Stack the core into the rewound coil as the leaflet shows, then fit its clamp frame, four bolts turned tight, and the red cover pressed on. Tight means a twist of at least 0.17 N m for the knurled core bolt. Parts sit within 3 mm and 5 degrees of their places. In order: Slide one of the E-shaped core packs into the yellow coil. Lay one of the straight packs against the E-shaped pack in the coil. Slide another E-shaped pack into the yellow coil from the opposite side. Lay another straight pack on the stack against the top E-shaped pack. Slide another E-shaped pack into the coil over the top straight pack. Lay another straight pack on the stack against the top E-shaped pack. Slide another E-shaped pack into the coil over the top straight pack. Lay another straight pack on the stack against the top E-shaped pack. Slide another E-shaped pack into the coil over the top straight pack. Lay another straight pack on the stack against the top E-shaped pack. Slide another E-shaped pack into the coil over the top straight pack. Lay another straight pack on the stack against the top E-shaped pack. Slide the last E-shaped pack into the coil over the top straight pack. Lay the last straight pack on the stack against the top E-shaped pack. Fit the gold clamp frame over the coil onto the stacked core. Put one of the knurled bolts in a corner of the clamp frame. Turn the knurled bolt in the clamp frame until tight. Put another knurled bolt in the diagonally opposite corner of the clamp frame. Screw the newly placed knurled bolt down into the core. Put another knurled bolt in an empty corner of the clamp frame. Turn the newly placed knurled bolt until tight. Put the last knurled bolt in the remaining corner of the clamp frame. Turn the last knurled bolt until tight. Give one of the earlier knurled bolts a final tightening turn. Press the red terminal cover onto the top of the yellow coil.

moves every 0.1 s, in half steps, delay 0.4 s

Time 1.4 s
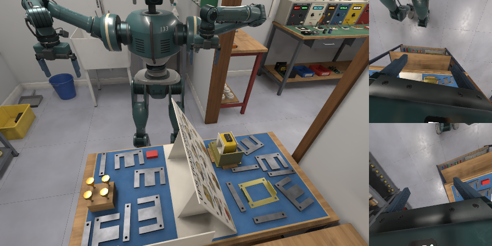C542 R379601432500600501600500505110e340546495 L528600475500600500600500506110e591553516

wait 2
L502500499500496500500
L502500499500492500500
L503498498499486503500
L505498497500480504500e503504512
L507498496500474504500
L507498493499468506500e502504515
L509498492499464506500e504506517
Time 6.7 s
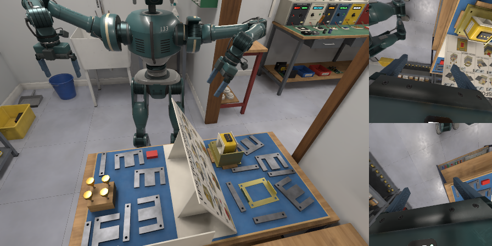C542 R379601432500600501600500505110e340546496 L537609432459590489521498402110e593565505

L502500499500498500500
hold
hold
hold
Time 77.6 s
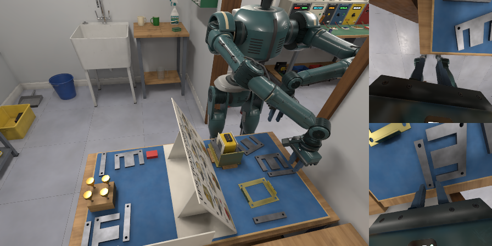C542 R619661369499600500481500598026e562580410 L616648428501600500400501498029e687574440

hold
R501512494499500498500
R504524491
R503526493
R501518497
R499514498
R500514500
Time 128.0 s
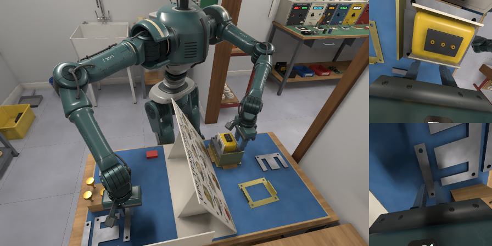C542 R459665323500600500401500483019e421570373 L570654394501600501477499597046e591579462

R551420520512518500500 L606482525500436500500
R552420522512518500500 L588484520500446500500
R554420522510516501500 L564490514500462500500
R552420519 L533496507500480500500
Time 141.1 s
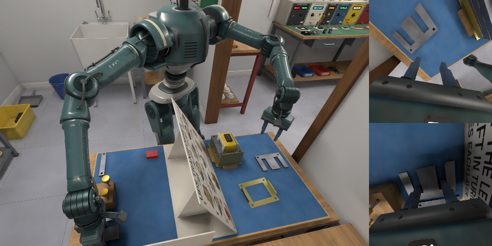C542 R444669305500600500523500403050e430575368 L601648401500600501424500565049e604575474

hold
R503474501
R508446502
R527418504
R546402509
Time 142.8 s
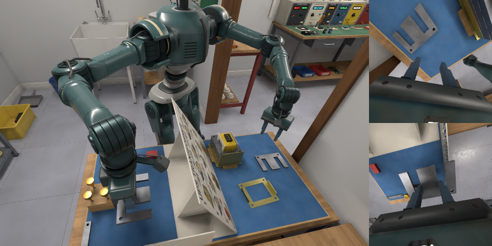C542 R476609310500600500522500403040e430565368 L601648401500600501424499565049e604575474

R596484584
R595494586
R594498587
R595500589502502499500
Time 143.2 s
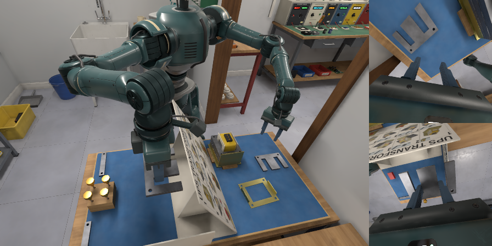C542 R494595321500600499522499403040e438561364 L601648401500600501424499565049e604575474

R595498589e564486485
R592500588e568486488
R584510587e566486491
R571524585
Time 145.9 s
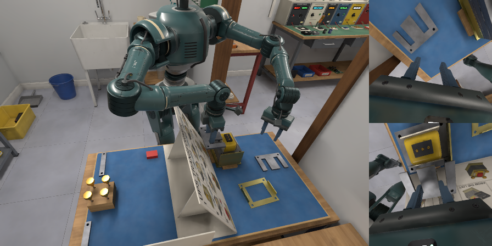C542 R532639388499600500521500402040e463570358 L601648401500600501424499565049e604575474

hold
hold
hold
hold
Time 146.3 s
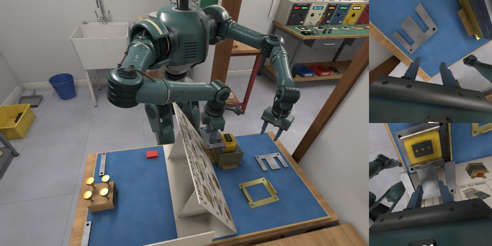C542 R532639388499600500521500402040e466562358 L601648401500600501424499565049e604575474

hold
R499510498497500499500
R498526497
R498534497498500501500
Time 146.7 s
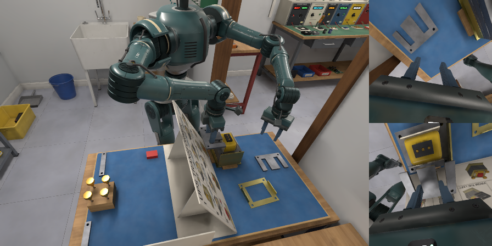C542 R532639388499600500521500402040e466562358 L601648401500600501424499565049e604575474

R501534497
R502530499
R502522499e510504501
R504512500
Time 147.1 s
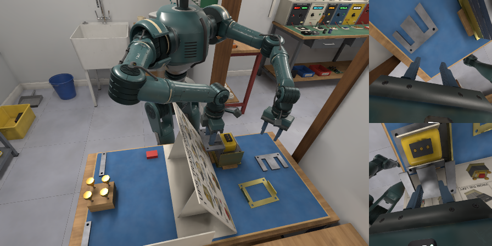C542 R531644387499600499521499402040e467564358 L601648401500600501424500565049e604575474

R507500500
R514496503
R521498503
R527502504
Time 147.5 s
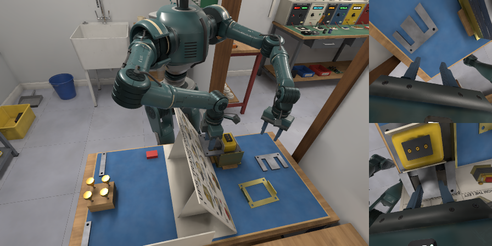C542 R532649387499600499521499402040e469566358 L601648401500600501424500565049e604575474

R529506505
R530506507
R528502506
R517500504
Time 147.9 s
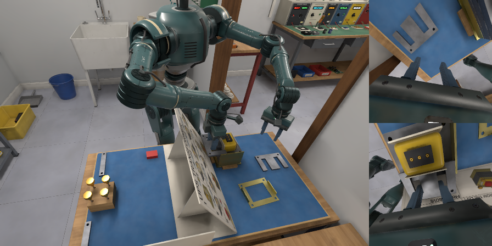C542 R536650387499600499521499402040e473566358 L601648401500600501424500565049e604575474

hold
hold
hold
hold
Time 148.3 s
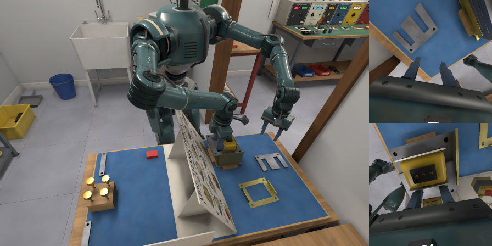C542 R541651389499600499521499402040e479567359 L601648401500600501424500565049e604575474

R498500501500500500510
R498500501500500500507
hold
hold
R500494500
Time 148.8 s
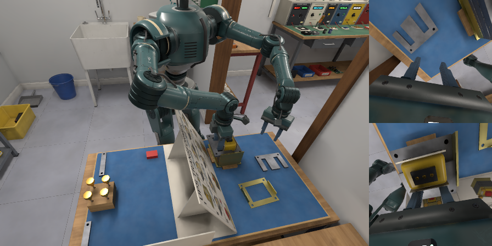C542 R541651389500600499521499402044e479567359 L601648401500600501424500565049e604575474

R499482498
R488478496500500507500
R465484494497500518500
R454492491494500528500
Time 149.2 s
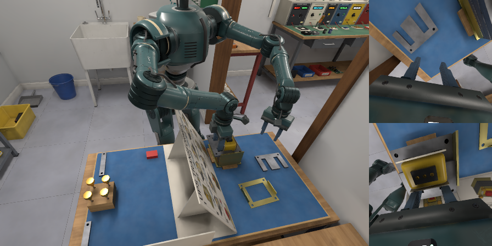C542 R541650389499600499521499402047e479567359 L601648401500600501424500565049e604575474

R454498491494500532500
R467500493494500528500
R481504496497500521500
R490508499499500513500
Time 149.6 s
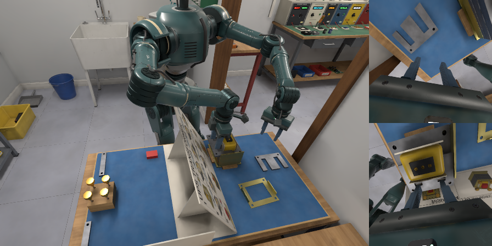C542 R535647387488599497521499402047e479565359 L601648401500600501424500565049e604575474

R496514500499500506500
R503514501499500498500
R510510501502500489500
R515508502504500481500
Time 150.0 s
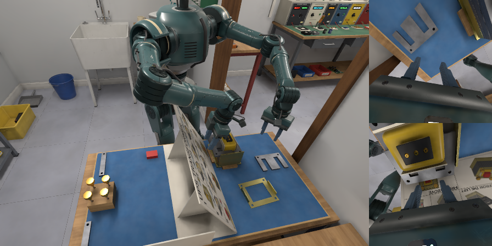C542 R530648386472596494521500402047e483565360 L601648401500600501424500565049e604575474

R517508504506500475500e471498495
R519510504504500473500
R518512503504500473500
R515514502503500479500
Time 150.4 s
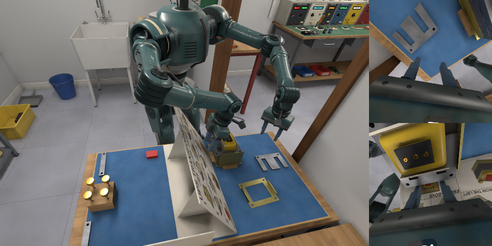C542 R532650387479598495521500402047e481566359 L601648401500600501424500565049e604575474

R513512501503500486500
R511506502502500492500
R508502502
R506500501
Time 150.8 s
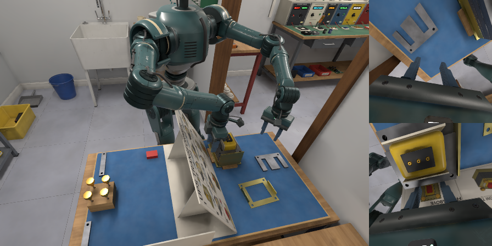C542 R536653387498600499521499402047e475567358 L601648401500600501424500565049e604575474

hold
hold
R490488495
R476474485500502500482
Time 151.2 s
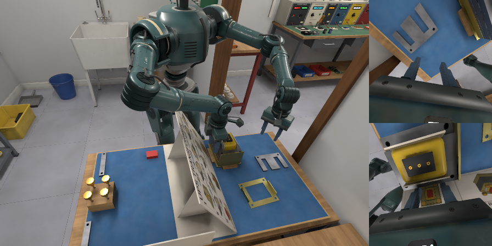C542 R537653388500600499521499402047e474568358 L601648401500600501424500565049e604575474

R470456464500506500500
R473444443500510500500
R472432426501514502500
R471424417501516502500
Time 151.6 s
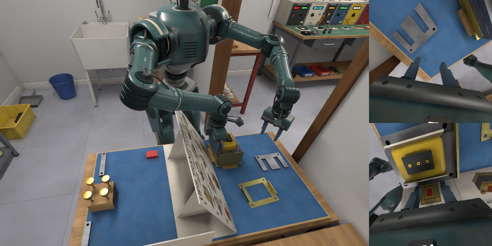C542 R535651386500600499520499402042e471566358 L601648401500600501424499565049e604575474

R470418412500516500500
R470418412500516500500
R470420415501516502500
R471420414501516502500e475478509
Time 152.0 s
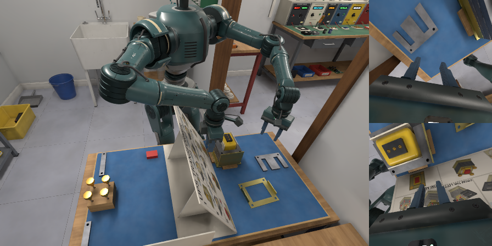C542 R529637371500600500511500401029e457561359 L601648401500600501424500565049e604575474

R471420414500516500500
R470420412498516501500
R470422412499516503500
R471424417501516502500
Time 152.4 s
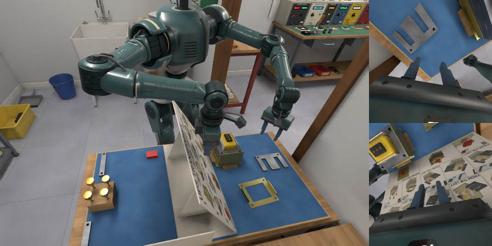C542 R522619352500600500499500400029e448557361 L601648401500600501424500565049e604575474

R471436428500514500500
R467454441498514501500
R456482457499516503500
R444508472500518504500
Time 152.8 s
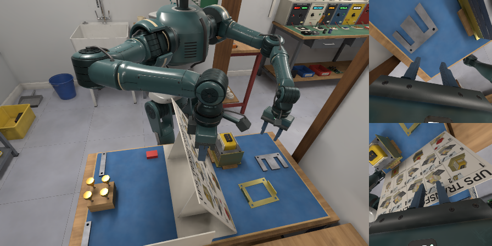C542 R515600331499600501485501401029e447554362 L601648401500600501424500565049e604575474

R427536485500522504500
R411560490500528504500
R409576487500536504500
R414584481501540502500
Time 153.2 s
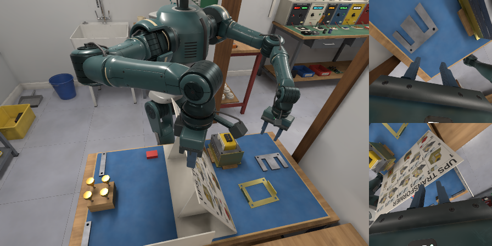C542 R507596324498600501475500403029e444554363 L601648401500600501424500565049e604575474

R417590477500542500500
R417590474500542500500
R418588476500542500500
R418588476497542499500
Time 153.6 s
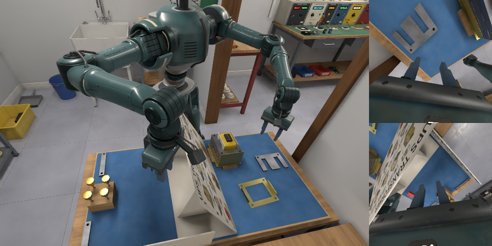C542 R488612321496600502452500412029e431561367 L601648401500600501424500565049e604575474

R420588475497540499500
R420588475499540498500
R418586476499540498500
R414584477498540501500
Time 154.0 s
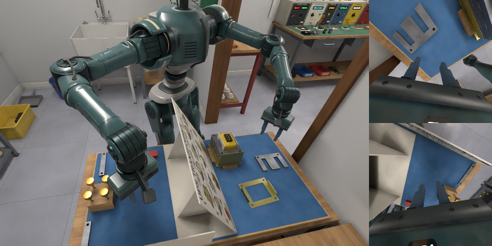C542 R470631315498600503427500432029e423567372 L601648401500600501424500565049e604575474

R407572484497538499500
R402560491494534499500
R407544500494528499500
R428526503497518499500
